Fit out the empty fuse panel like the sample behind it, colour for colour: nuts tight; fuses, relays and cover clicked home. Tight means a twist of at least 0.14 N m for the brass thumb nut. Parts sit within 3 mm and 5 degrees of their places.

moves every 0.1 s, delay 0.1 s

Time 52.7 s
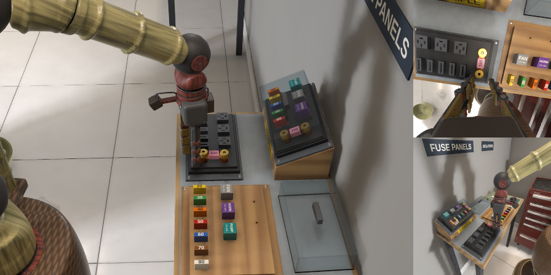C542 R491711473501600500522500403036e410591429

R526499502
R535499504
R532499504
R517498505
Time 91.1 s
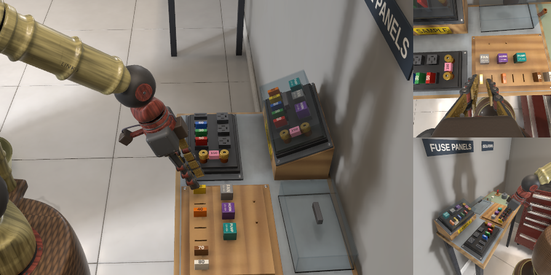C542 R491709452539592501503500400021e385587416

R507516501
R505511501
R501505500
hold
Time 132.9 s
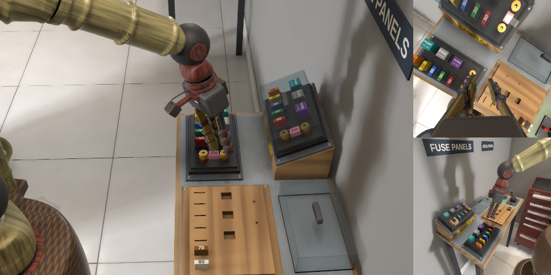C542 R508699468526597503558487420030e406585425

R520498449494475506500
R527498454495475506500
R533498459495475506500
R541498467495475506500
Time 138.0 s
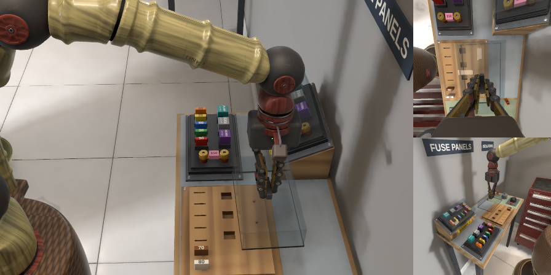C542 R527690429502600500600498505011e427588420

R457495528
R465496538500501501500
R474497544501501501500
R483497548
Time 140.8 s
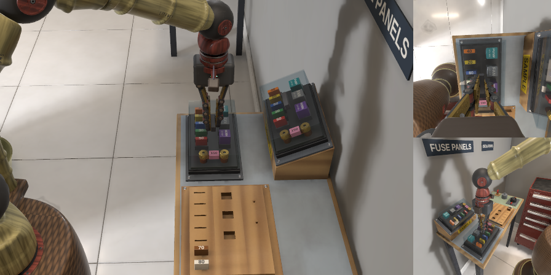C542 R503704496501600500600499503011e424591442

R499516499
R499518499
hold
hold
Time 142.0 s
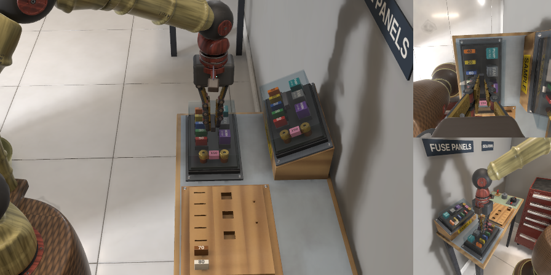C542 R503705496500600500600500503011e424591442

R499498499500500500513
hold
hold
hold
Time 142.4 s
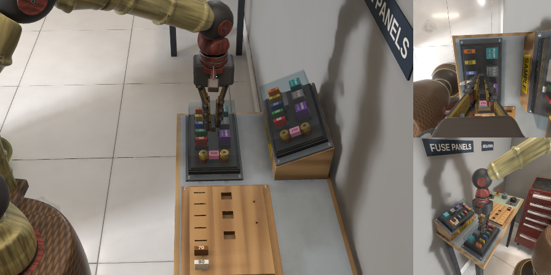C542 R503705496500600501600500503011e424591442

hold
R499499499
hold
hold
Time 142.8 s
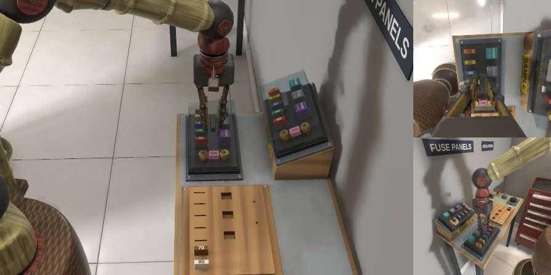C542 R503704496500600500600500503024e424591442

R499497499500500500526
R499487499
R498475499501500499500
R494464499501500494500
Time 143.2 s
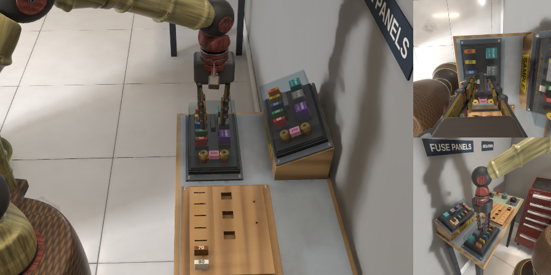C542 R503701496500600500600500503039e424591442

R487461498500500488500
R478464498500500485500
R471470499500500484500
R467475499501500484500
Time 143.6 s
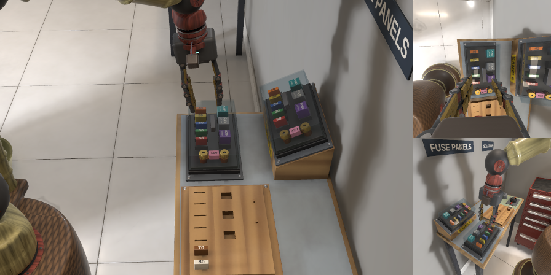C542 R496687496518598501598482502050e409585435

R467477498501500484500
R471481497500500487500
R477485498500500490500
R487492500
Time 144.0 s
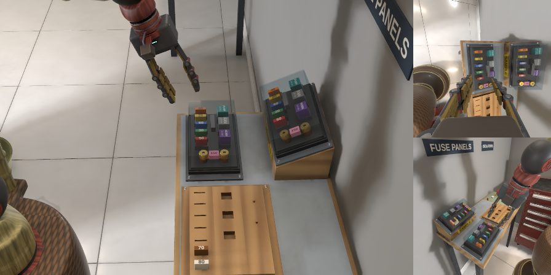C542 R484679495537593502593463502050e391581422

R495497500500500499500
R499499499
hold
hold
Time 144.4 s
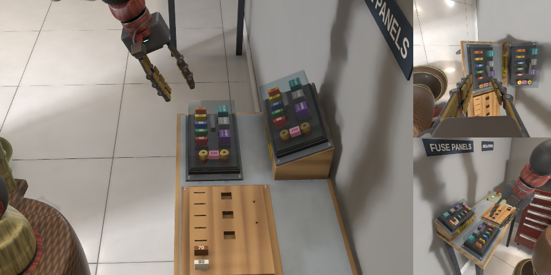C542 R482677495541591502591459502050e388581419

hold
hold
R498499499
hold
hold
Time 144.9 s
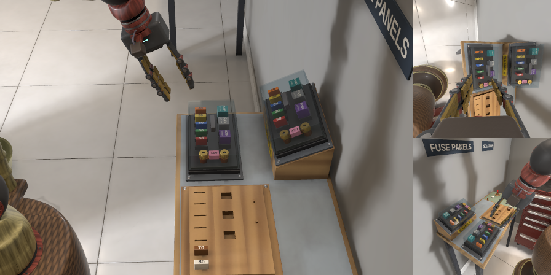C542 R481677495541591502591459502050e388581419

R499498499
hold
hold
hold
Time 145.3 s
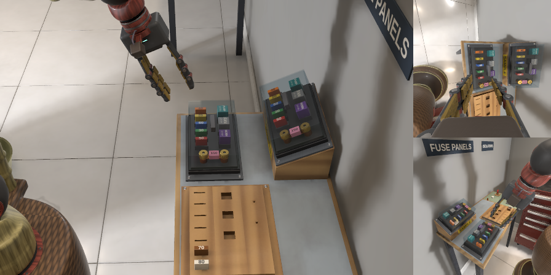C542 R481677495541591502591459502050e388581419

hold
hold
hold
hold
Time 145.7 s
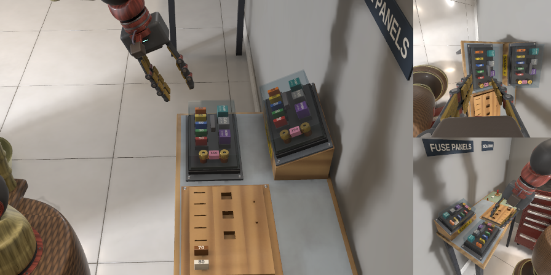C542 R481677495541591502591459502050e388581419

done
